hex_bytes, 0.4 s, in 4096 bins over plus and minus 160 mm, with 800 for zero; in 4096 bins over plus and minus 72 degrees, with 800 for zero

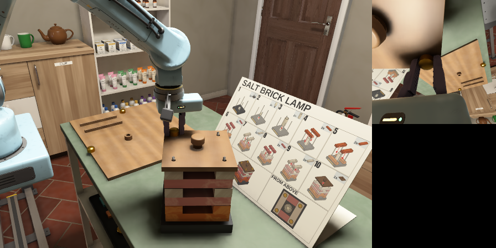R -36 337 619, -1 100 0, -97 0 -23, 25. Base. Camera 544, 1 46 89, 100 -2 0

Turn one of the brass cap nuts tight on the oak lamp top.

7927D3802801804D29FF5800800800
